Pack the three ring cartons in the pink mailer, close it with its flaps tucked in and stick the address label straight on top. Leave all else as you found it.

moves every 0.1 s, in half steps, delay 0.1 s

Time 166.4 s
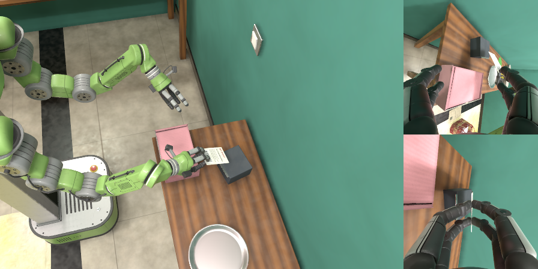C561 R514788383573549547541413527000t518498646i518508646m482506645r482496645e409803354 L490784438562560450528423442109t518563647i518438647m482437647r482563647e388790459

R386510564502518499500
R390510563502516499500
R409510552502514499500
R432508539502510499500
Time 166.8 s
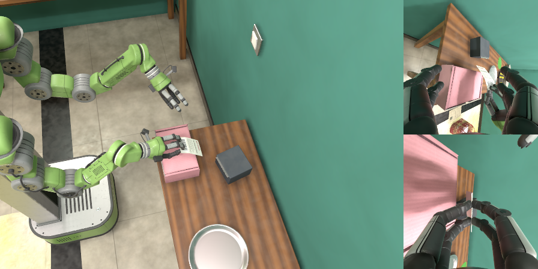C561 R491790396579548538543412521000t518498646i518508646m482506645r482496645e387811360 L490784438562560450528423442109t518563647i518438647m482437647r482563647e388790459

R461504521502504499500
hold
R498500501500500500500
R498500501
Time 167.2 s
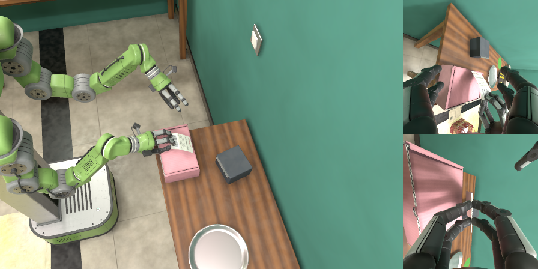C561 R484790399581547535543412519000t518498646i518508646m482506645r482496645e378813360 L490784438562560450528423442109t518563647i518438647m482437647r482563647e388790459

hold
hold
hold
R499516498497498507500 L511500470500504503500
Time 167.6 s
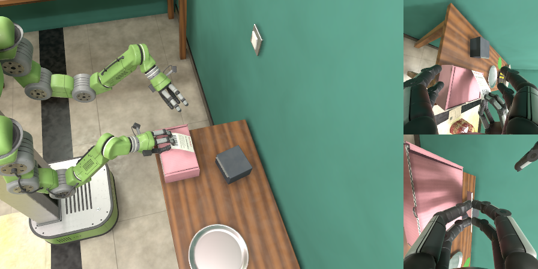C561 R484790399581547535543412519000t518498646i518508646m482506645r482496645e378813360 L490784438562560450528423442109t518563647i518438647m482437647r482563647e388790459

R499532498494496512500 L523504439497510507500
R495534496493496515500e517500503 L533506415496514508500
R490532497493498517500e521498505 L539508403496516508500
R489526498492498520500e526494509 L540508398494516509500
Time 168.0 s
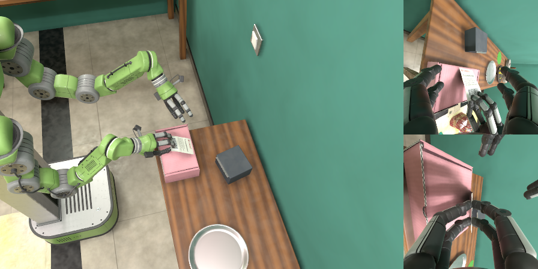C561 R483797399576555535550417524000t518498646i518508646m482506645r482496645e379813360 L496785424554562444527423442109t518563647i518438647m482437647r482563647e394787456

R489522498491500521500e531490510 L535510401493516507500
R489522498489500523500 L526520415488512504500
R490520500489500525500 L514532434485506503500
R492516499488500528500 L504538458488502501500
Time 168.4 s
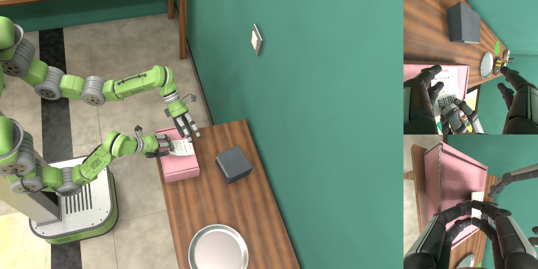C561 R481803399565569531563428529000t518498646i518508646m482506645r482496645e384811362 L503789404545561434525421444109t518563647i518438647m482437647r482563647e403780449

R492514499489500525500 L499538478492500499500
R496508501493500515500i500466477r500529481 L497536492
L496530498
R497502500 L496520501
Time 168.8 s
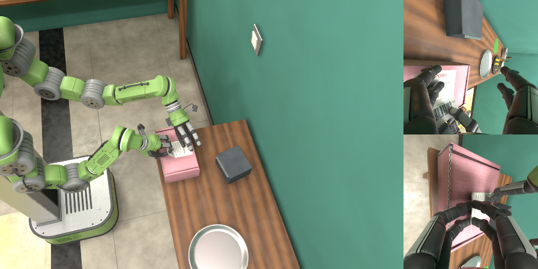C561 R480805398555579526572439533000t518498645i518508646m482506645r482496645e390807364 L504796399544557431525418448109t518563647i518438647m482440647r482563647e402784448

Lm500495499
Li500497500m500493499
Lm500491498
Rt500501500i500485491m500491495r500508496 Lm500490498
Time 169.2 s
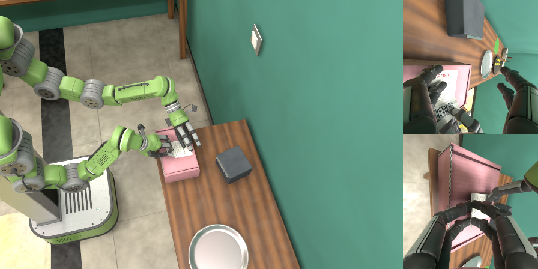C561 R480805398555579526572439533000t518498645i518508646m482506645r482496645e391807364 L504797400544558431525418448107t518563647i518440647m482443648r482563647e402784448

Rt500501500i500506499m500506499r500501500 Li500495499m500489498
Rt500501500r500501500 Li500494499m500488497
Ri500506499m500506499 Lm500487497
Ri500506499m500507500 Li500494499m500486497
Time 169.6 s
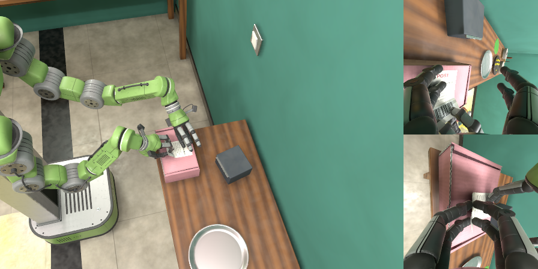C561 R480805398555580526572439533000t518498646i518512645m482510644r482495645e391807364 L504797400545557431525418448107t518563647i518440647m482442647r482563647e402784448

Rt500499500i500508500m500510502 Li500493499m500486497
Ri500510501m500511502 Lm500485497
Li500493498m500485496
Lm500485496
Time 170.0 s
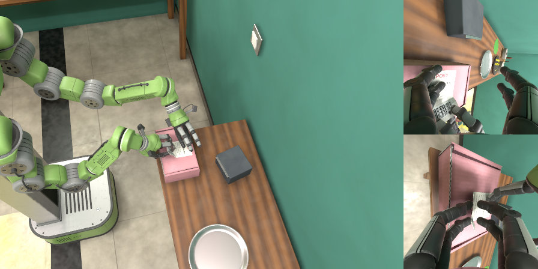C561 R480805398555580526572440534008t518498646i518521645m482520645r482495645e391807364 L504797399545557431525418448108t518563647i518438647m482440647r482563647e402784447

Ri500502501 Li500493498m500484496
hold
Lm500484496
Lm500483495
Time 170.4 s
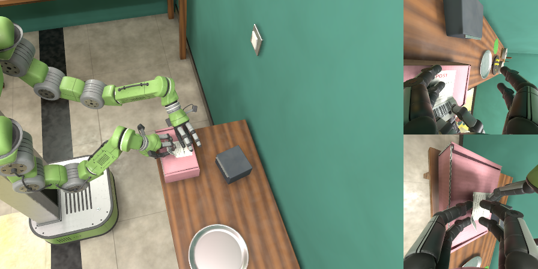C561 R480805398555580526572439534011t518497646i518524646m482523645r482495645e391807364 L504796399545557431525418448109t518563647i518438647m482440647r482563647e402784447

hold
R496500501 L500516503i500493498m500482495
R492502499 L502516503
R492502499 L506516505m500482495
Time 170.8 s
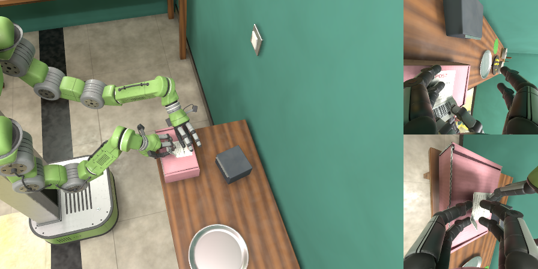C561 R479806398555580526572440533012t518497646i518524646m482523645r482495646e390807364 L504796399544557431525418448110t518563647i518437646m482439647r482563647e402784447

R492500499 L506516505
R490500497500500497500 L505518504m500482495
R489498498 L502518503i500494499m500482494
R488496496500500497500 Lm500481494
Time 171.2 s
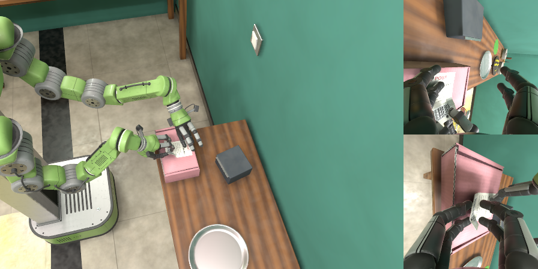C561 R478806398556579526572439533012t518496646i518524646m482523645r482495646e389808364 L505796400544557431526418448110t518563647i518436646m482438647r482563647e403783448

R486496498
R485496496500500497500 Li500495499
R485496496 Li500497499
R485496496502500496500 Li500501500m500481494
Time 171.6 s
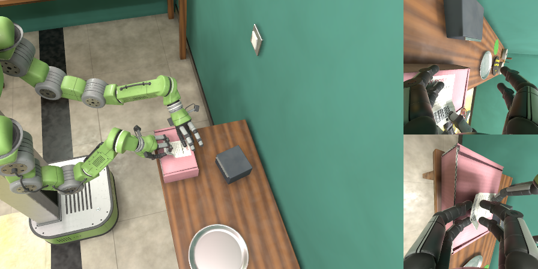C561 R476806398557578526571437533012t518496646i518524646m482523645r482495646e386809363 L506796400544558431526418448114t518563647i518432646m482438647r482563647e404782448

R484496494502498496500 L496518501i500504501m500480494
R481496494504500495500 L492518499i500505501
R481496494503500493500 L492516499
R479498495503500493500 L490518500m500480494
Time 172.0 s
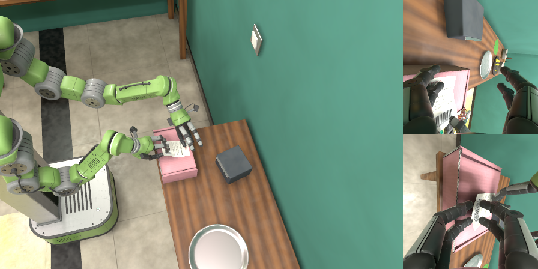C561 R474806397559576528568434532011t518497646i518524646m482523645r482496645e382810362 L505796400544558431525418448111t518563647i518436646m482438646r482563647e403783448

R478496493503500493500 L493518500
hold
R492498496 Lm500482495
L497518500
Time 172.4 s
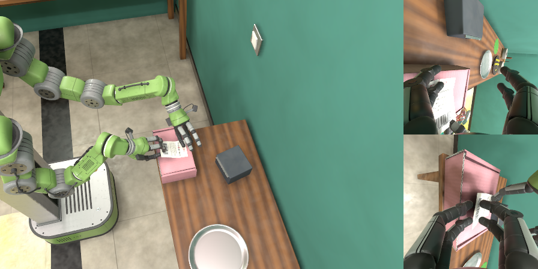C561 R471805396562573529566432531011t518497646i518524646m482523645r482496646e377812360 L504796400544558431525418448110t518563647i518437646m482438646r482563647e402783448

Rm500501501
Lm500482495
Rm500501501
R500502500i500500501
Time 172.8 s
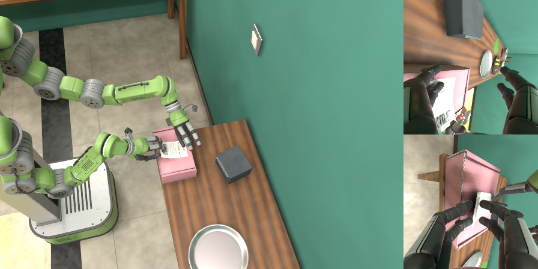C561 R470805396562573529566432531011t518497646i518524646m482524646r482496645e377812360 L504796400544558431525418448110t518563647i518437646m482438647r482563647e402783448

R502504499 Lm500481495
hold
hold
Lm500481494
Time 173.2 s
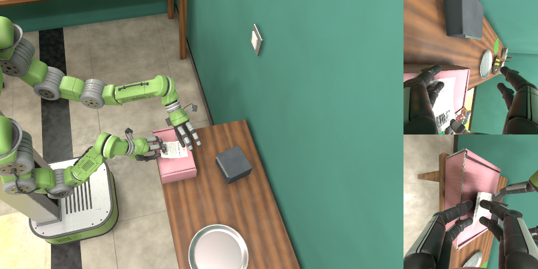C561 R471806396562573529566432531011t518497646i518524647m482524647r482496645e377812360 L504796400544558431525418448110t518563647i518437646m482438647r482563647e402783448

hold
R497500500 L500520500
R493500500501500502500
R489502498 L501522502
R488502496 L503522500m500480493
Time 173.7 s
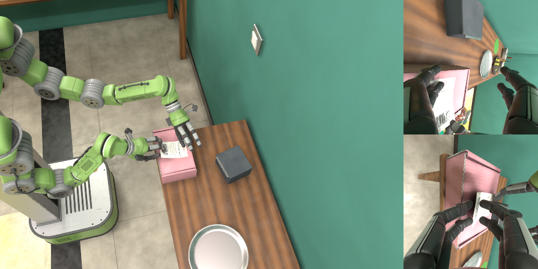C561 R470805396562573529566432531011t518497646i518524647m482524647r482496645e377812360 L504796400544558431525419448110t518563647i518437646m482438647r482563647e403783448

R487502495
R485502496
R488502496 Lm500479493
hold
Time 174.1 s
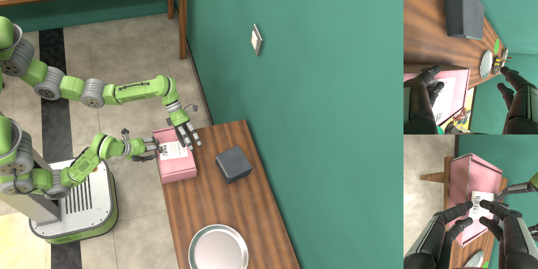C561 R467805395562573529566432531011t518497646i518524647m482524647r482496645e374812359 L504796400544558431526419448110t518563647i518437646m482438646r482563647e403783448

hold
R500502500 Lm500478494
hold
R490504493500498497500t500485501i500493500m500493500r500486502 L495516496503504493500
R473508480503492493500t500480501i500499500m500499500r500481502 L489508491507510485500m500478493
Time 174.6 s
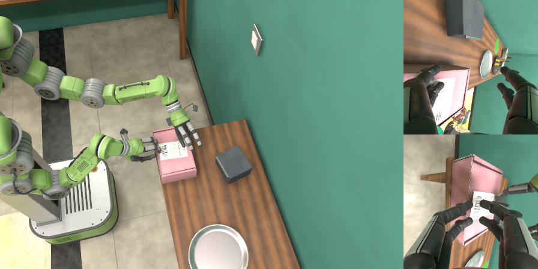C561 R466805395562573530566432531012t518497646i518524647m482524647r482496645e373812359 L504796400544558431526419448110t518563647i518437646m482438647r482563647e403783448

R460520472506482488500t500477501i500505500m500504500r500477501 L482504486508512484500
R452536470508476487500m500507500r500485500 L474508484506508488500
R461550476510474486500 L466510487503506493500
R481562484510474486500 L462514488502504496500m500483494
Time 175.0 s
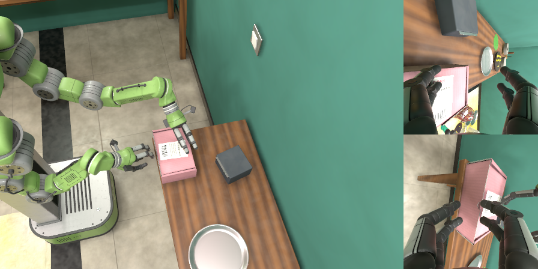C561 R458811389562566542555425536038t518473647i518527647m482526647r482474646e358814355 L501795397544558431515420442110t518563647i518437646m482433646r482563647e401785446

R506558491508480487500 L462514488m500485494
R523542498507484490500 L461516486m500486495
R530522504505490494500 L462516488m500487495
R531508505 L463516489m500488496
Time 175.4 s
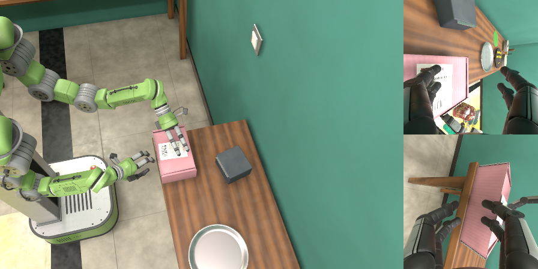C561 R460821388561558554543419538041t518472647i518528647m482528647r482472646e349815357 L494795394545557432512420441110t518563647i518437646m482433646r482563647e395789446

R526502506 L467516492m500488496
R522500507 L471516494m500489496
R518502504m500505501 L474514494
R512504504m500506502 L473514492m500490497
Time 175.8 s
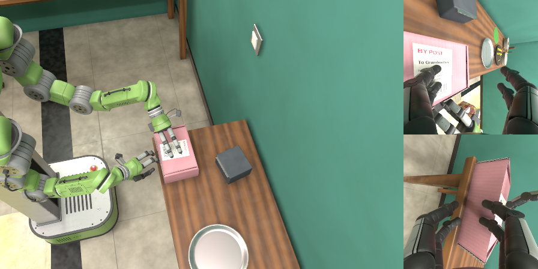C561 R465821389561557555542418538041t518472647i518528647m482523645r482472646e355816357 L487796393545558432512420441110t518563647i518437646m482434646r482563647e390792445

Rm500507502 L475512493m500490497
Rm500508503 L482512496m500490497
R491498491m500509503 L490498503498498501500m500491498e497508502
R473488473 L494470512498494501500m500492498e506498501
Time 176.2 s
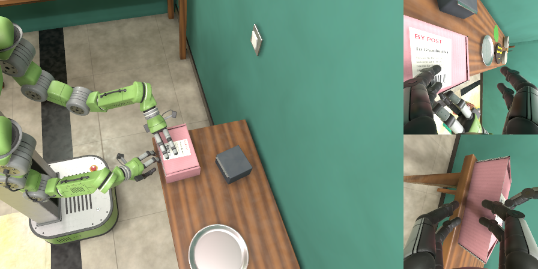C561 R465822389561557555543418538041t518472647i518528647m482525646r482472646e356816357 L483796392545558432513420441110t518563647i518437646m482434646r482563647e387794445

R469474453501498502500m500507501 L490456531502492496500e505496507
R482460440503494505500m500499499 L480460558506494491500m500504501
R499448427507490510500m500496499e585502491 L469478588509496489500m500509502
R519436416509488513500 L464486609514498485500m500509502
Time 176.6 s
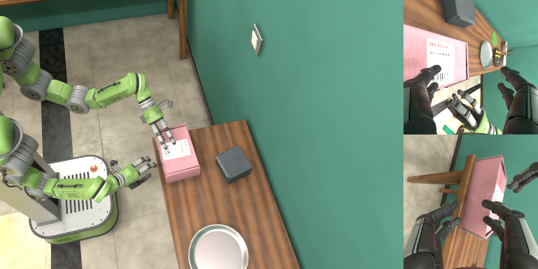C561 R461815379558557558543418537041t518472647i518528647m482532647r482472646e356815359 L481788401550557435512421440110t518563647i518437646m482429645r482563647e385794447

R533428408513492518500 L463488620516498484500m500506502
R546426409516498523500 L459488622516498484500m500503501
R555428415518508529500 L461490611514498485500
R565430422520516535500 L468492589512498489500
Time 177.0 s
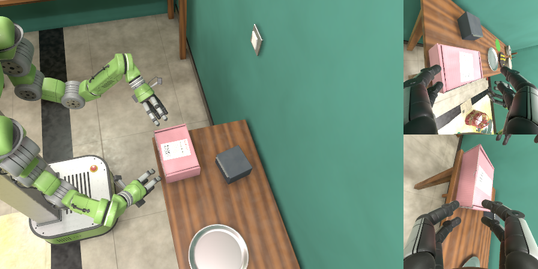C561 R469800360547557567554421530041t518472647i518528647m482529647r482472646e381811349 L473785427559557443504427432110t518563647i518437646m482436647r482563647e376797455

R562438436519520533500 L480494558510500493500
R550452450514518527500 L491498526
R531470468510512517500
R511486485 L497500502500500500500
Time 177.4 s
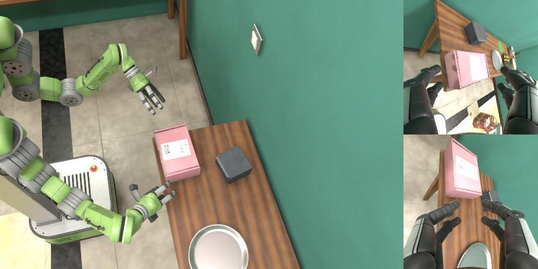C561 R482788347542559569573433513041t518472647i518528647m482528647r482472646e400797336 L469784437561557446501431428110t518563647i518437646m482436647r482563647e372798458

hold
hold
hold
hold
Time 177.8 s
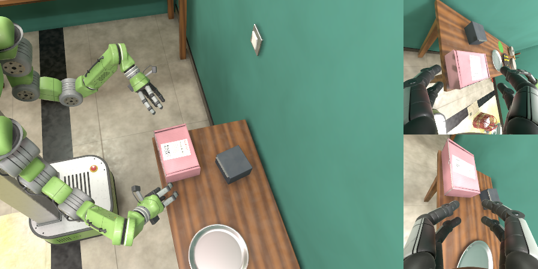C561 R483787346542559569574434511041t518472647i518528647m482528647r482472646e402795335 L469784437561557446501431428110t518563647i518437646m482436647r482563647e372798459

hold
R496498501 L497500500
hold
R496498501
hold
